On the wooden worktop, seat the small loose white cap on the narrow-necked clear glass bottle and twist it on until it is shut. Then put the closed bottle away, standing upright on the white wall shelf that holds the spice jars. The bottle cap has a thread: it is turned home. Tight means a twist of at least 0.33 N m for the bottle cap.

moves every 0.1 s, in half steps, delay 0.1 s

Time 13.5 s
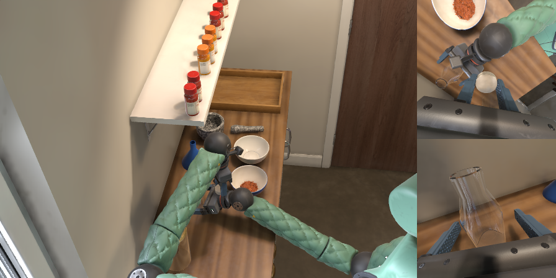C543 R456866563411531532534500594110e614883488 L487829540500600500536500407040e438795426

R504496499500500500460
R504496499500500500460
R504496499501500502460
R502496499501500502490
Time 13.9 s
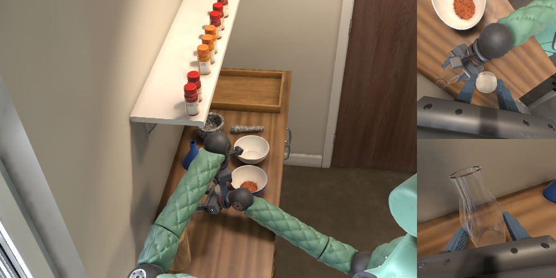C543 R456866563411531532534500594061e614883488 L487829540500600500536500407040e438795426

R502496499500500500490
R506494498500498500490
R514488491
R529484479500496500500
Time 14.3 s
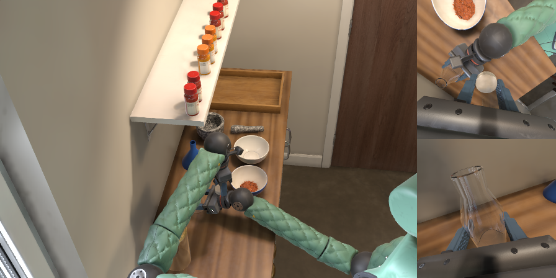C543 R456866563410531532534500594061e614883488 L488829540500600500536500407040e438795426

R550486463500494500500
R566490453501492502500
R570494447501490502500
R563496451500492500500
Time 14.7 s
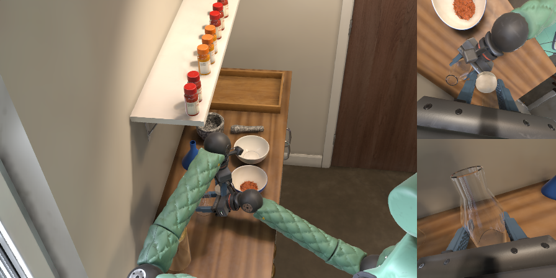C543 R464864557410531529531500595061e623887486 L487829540500600500536500407040e438795426

R548504463500494500500
R532508476500494500500
R518506485
R512504491
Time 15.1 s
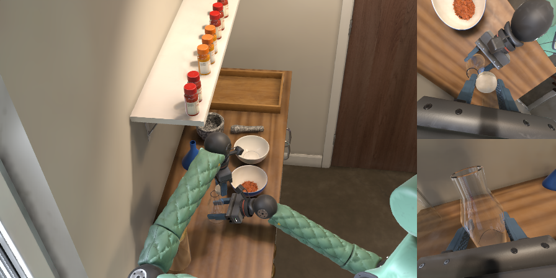C543 R476865547408531524525500597061e635891484 L488829540500600500536500407040e438795426

hold
hold
R504496499
hold
L503500501
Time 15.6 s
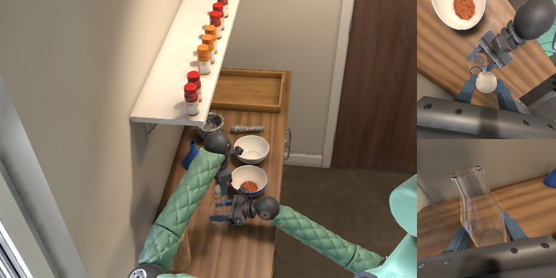C543 R477866546408531523524500597061e637891484 L488829540500600500536500407040e438795426

L499508504
L493518511
L485530518
L482536521
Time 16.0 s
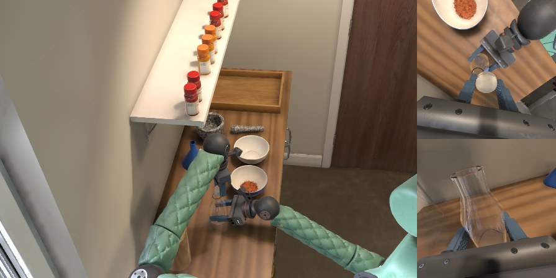C543 R477866546408531523524500597061e637891484 L486832542501600500536499407040e439796426

L487530517
L493522511
L499522504
L503524501501500502500
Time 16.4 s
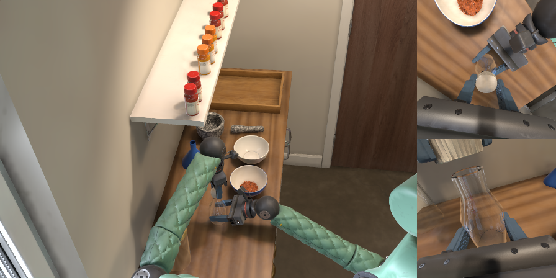C543 R477866546408531523524500597061e637891484 L483838545500600500536499407040e440799428

L504522499
L504514499
L504506499
L504504499500508500500
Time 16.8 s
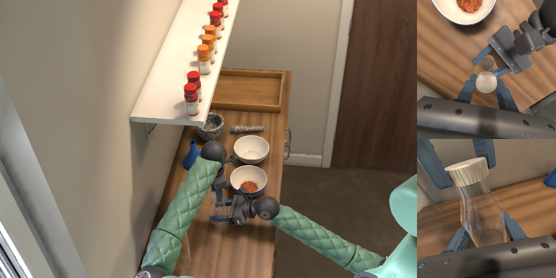C543 R477866546408531523524500597061e637891484 L483843545500600500536500407040e440801427

L502506499500530500500
L502506499500558500500
L504506499500584500500
L504506499500602500500
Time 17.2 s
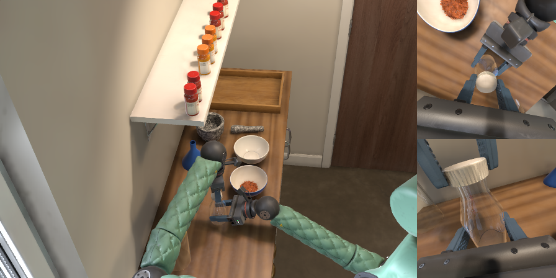C543 R477866546408531523524500597061e636891484 L483843545500600500506500400040e440800427

L502506499502610499500
L503506501502614499500
L503506501500610500500
R502496499503500501500 L504506501500612500500
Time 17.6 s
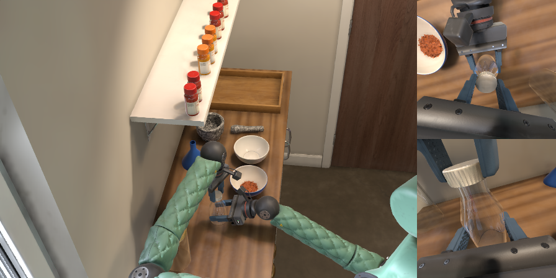C543 R477866546408531523524500597061e636891484 L483843545500600500432500427040e439796427

L504506501502610499500
L504506501502614499500
L504506501499614498500
L504506501499610498500
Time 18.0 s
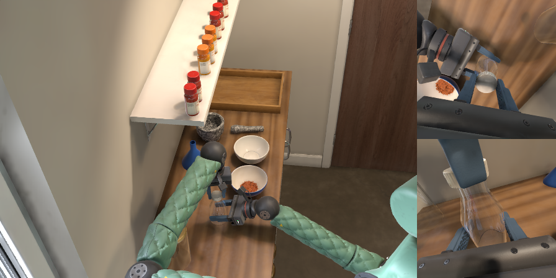C543 R477866546408531523525500597061e636891484 L483843545500600500400500491040e438792427

L504506501500612500500e501488508
L506506500500612500500
L506506500500612500500
L506506500499612498500
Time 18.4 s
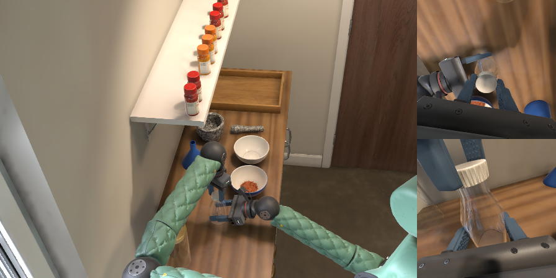C543 R477866546408531523525500597061e637891483 L483843545500600500433499575040e437788427

L506506500499610498500
L506506500500610500500
L506506500500614500500
L506506500500614500500
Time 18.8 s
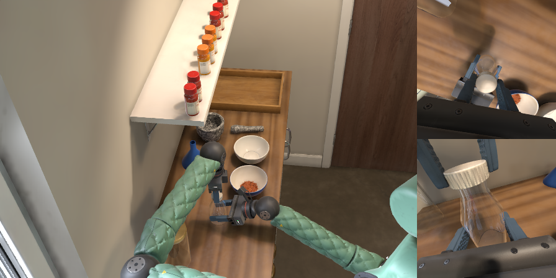C543 R477866546408531523525500597061e637891483 L483844545500600500499500600040e436785427

L506506500500612500500e502488510
L506506498500606500500
L506506498498600501500
L506506498500592500500
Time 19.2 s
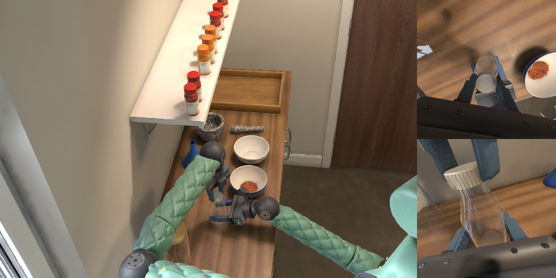C543 R477866546408531524525500597061e636892483 L483844545500600500578500562040e436782428

L506506498500578500500
R502496499 L506506498500558500500
L506506498499532503500
hold
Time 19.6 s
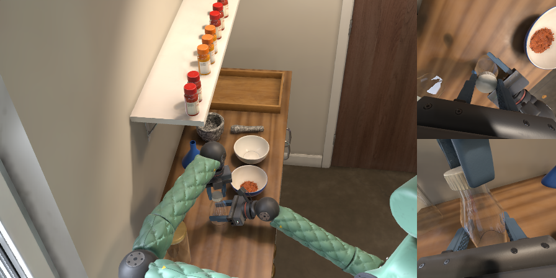C543 R477866546408531526527500596060e636892482 L483844545500600500598500520040e436781428

L504506499500508500500
hold
hold
L503506497500508500530
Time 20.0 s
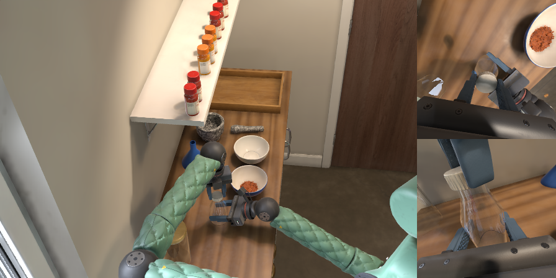C543 R477866546408531526527500596060e635892481 L483844545500600500598500519040e436780428

hold
hold
hold
L505484496501502502500
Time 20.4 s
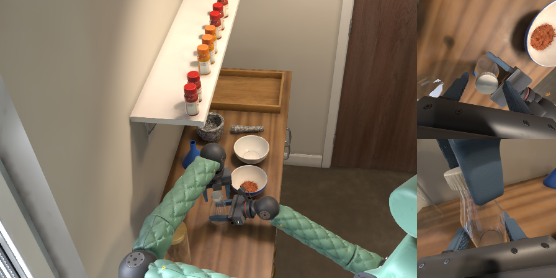C543 R477866547408531523524500597060e636892484 L483845545501600500599499517070e436781428

L504462492
L504448477508500504500
L506446447518500508500
R503488497 L504454418524500513500
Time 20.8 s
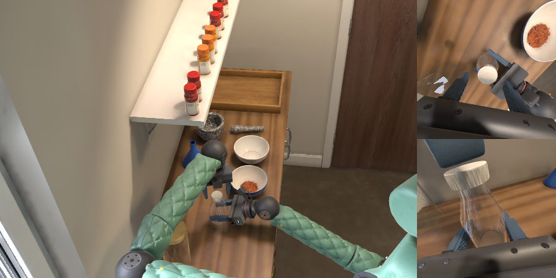C543 R477866547408531523524499597060e637892484 L483838541498600504599501516070e435778425

R504466499 L506464404528500513500
R506436504 L507472402530500512500
R512412510500498500500 L508476406528500513500
R518400519 L508478412526500512500
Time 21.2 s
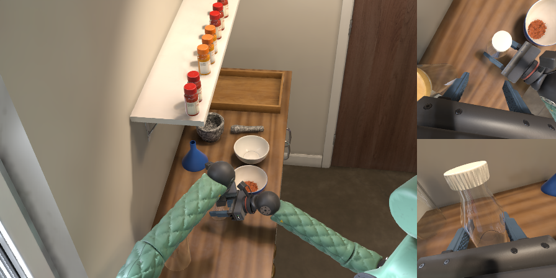C543 R478857547408531523524499597060e635891485 L484831521488596526598507517070e427775402

R524394525 L509480424522500509500
R526396525500498500500 L507484442517500506500
R527394526 L506488457513500506500
R525398527 L505492473508500504500e498494467
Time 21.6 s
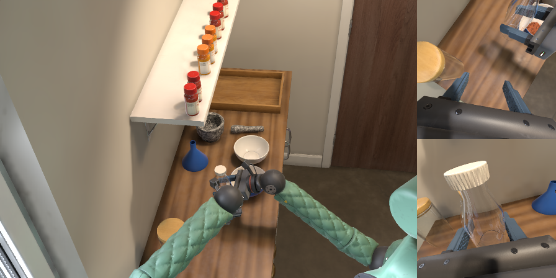C543 R483835552408531522523499597060e631886495 L485827506482590541598511519070e425776381

R527396526501498502500 L504494488e499494485
R527394526
R529396526500498500500 L504498499
R526398525500498500500
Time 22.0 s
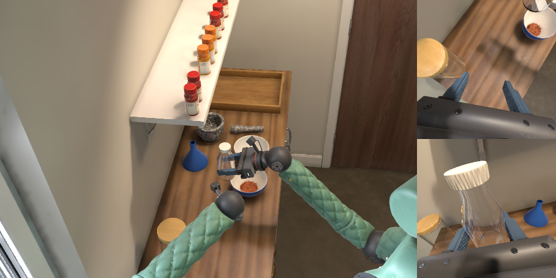C543 R488813558407531521522499598060e627879507 L485826503481588543598511519070e425774376

R526396525
R529394526500498500500 L504496499501500502500
R528396524
R529394526500498500500e469444556
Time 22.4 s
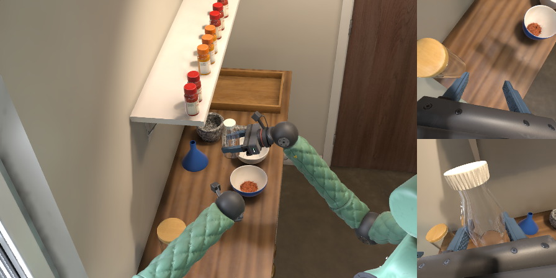C543 R493791564407531520520499598060e623869521 L485827503481588543597512519070e425774376

R526394525e466442553
R522394526501498502500e467436555
R514396527e466432553
R507392530500498500500e459426551
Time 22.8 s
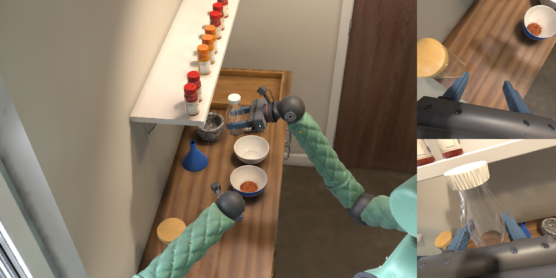C543 R497769569407531518519499598060e617857533 L485827503481588543597512519070e425774376

R500392530e456422548
R493394528e455418546
R491394529e458416543
R492400526501498502500e462422535
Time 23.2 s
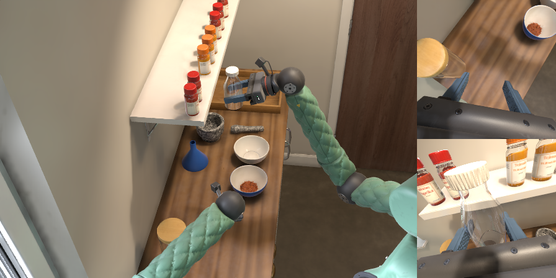C543 R496747576407531518518499598060e608840544 L485827503481588543597512519070e425774376

R497416522e469434526
R498436518e474450516
R500450513
R500468506
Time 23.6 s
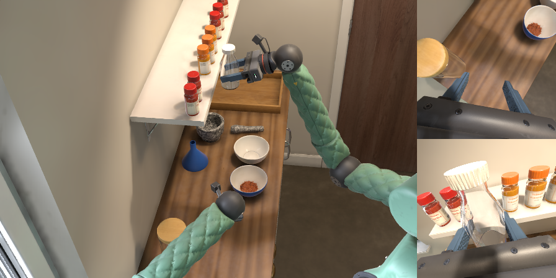C543 R494731581406531517517499598060e602825551 L485827503481588543597512519070e425774376

R503484503
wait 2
R504496499
hold
R497496499
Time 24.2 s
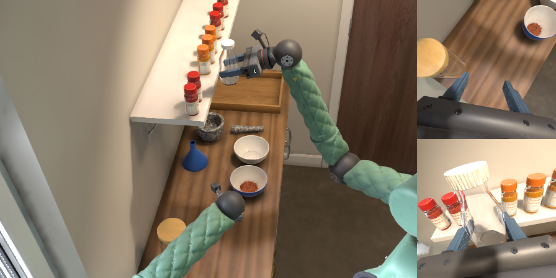C543 R494728581406531517517499598060e601822552 L485827503481588543597512519070e425774376

R484496497498500501500
R464496496
R445500496
R436502500
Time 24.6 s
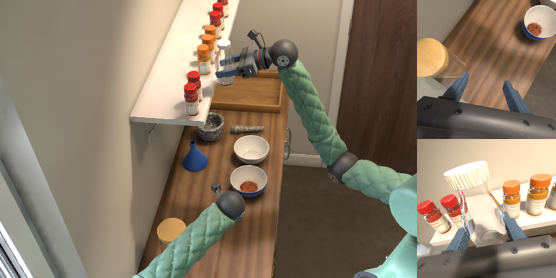C543 R489728581406531517517500598060e598820551 L485827503481588543597512519070e425774376

R436504504e460484483
R443504508500500500500e462486482
R456504508
R470506507
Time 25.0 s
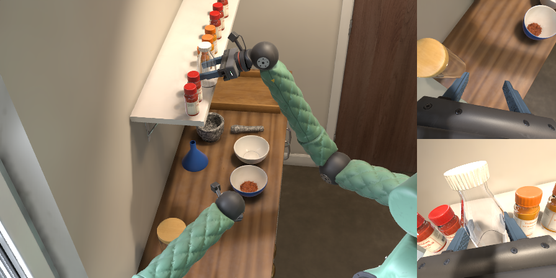C543 R474730582406531516517500599060e591817548 L485827503481588543597512519070e425774376

R484510502
R494510500
R500510500
R504508499
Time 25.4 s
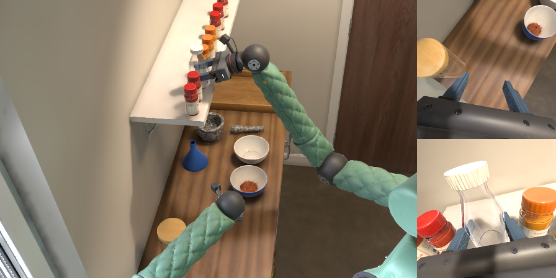C543 R469732583406531516517500598060e589817547 L485827503481588543597512519070e425774376

hold
hold
R504500499500500500512
hold
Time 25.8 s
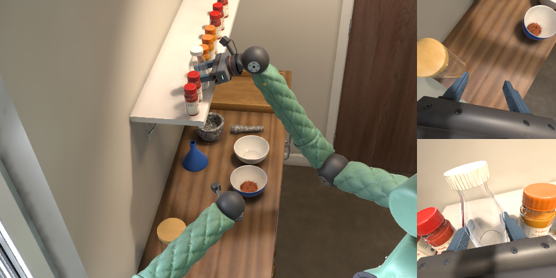C543 R469734583406530517517500598060e589818547 L485827503481588543597512519070e425774376

hold
hold
R506494500
R516490498
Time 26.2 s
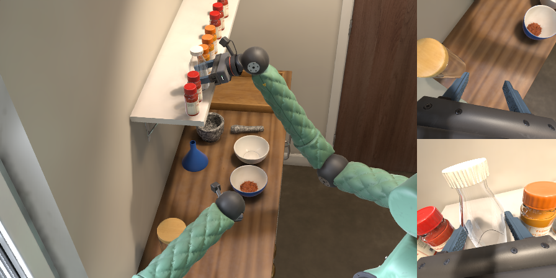C543 R469734583406531517517500598072e590818547 L485827503481588543597512519070e425774376

R532486495
R555478488
R577472485499500498500e521504511
R588468485498502494500e523498517
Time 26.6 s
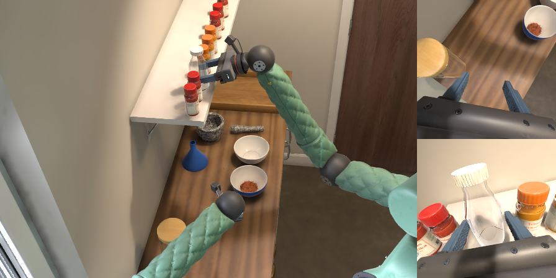C543 R475732582406531517517500598072e592819548 L485827503481588543597512519070e425774376

R591466486497504491500e525488523
R588466485498506488500e525476527
R588464485496506484500e526466531
R576470487496506484500e520466527
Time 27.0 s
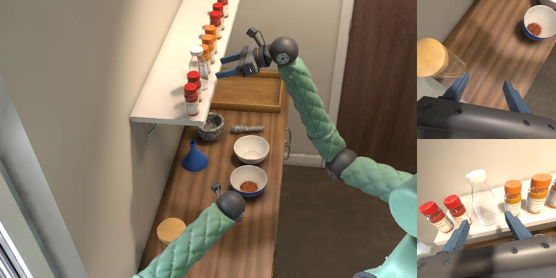C543 R491726580408535518520500598072e599817553 L485827503481588543597512519070e425774376

R563474492498504488500
R548480491497502491500
R534486494497502492500e525480521
R520490497e523484517
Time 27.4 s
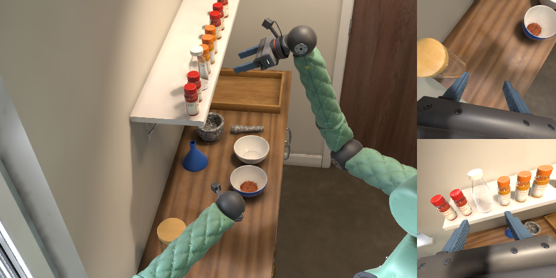C543 R507720577413545521524501597072e603810559 L485827503481588543597512519070e425774376

R511494500
R506498498500500500500
hold
hold
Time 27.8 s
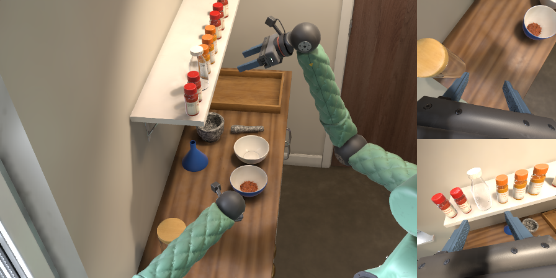C543 R510719577414547521524501597072e606808561 L485827503481588543597512519070e425774376

hold
R504496501
hold
hold
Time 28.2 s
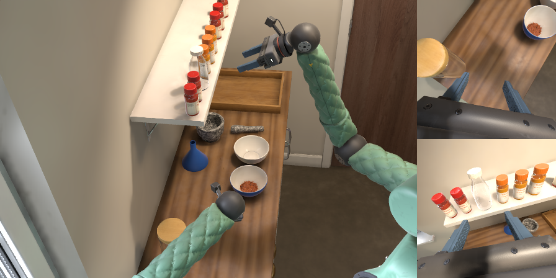C543 R509719577414547521525500597072e606808561 L485827503481588543597512519070e425774376

hold
hold
hold
hold
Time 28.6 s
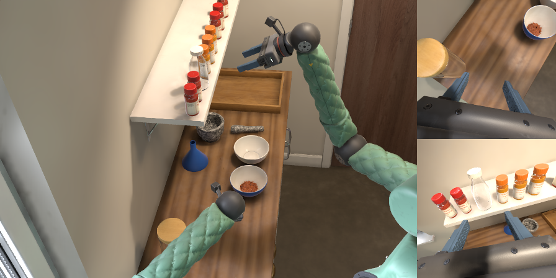C543 R509719577414547521524500597072e606808561 L485827503481588543597512519070e425774376

hold
hold
hold
hold
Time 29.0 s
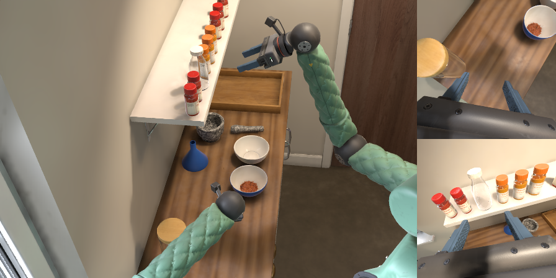C543 R509719577414547521524500597072e606808561 L485827503481588543597512519070e425774376

done
